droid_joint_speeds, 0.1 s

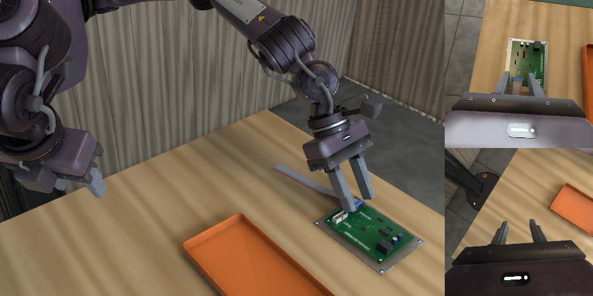R joints 132 18 -145 59 -83 80 -2, 560 -204 159, -20 41 -89, 91 42 -1, 46. L joints 105 10 -124 41 -44 17 -57, 809 149 35, 58 -11 -81, -19 -98 0, 39. Torso joints 573. Camera 1022 -454 570, -52 62 -58, 76 65 0

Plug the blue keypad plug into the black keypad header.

[0.00, 0.00, 0.00, 0.00, 0.00, 0.00, 0.00, 0.58, 0.00, 0.00, 0.00, 0.00, 0.00, 0.00, 0.00, 0.58, 0.000]
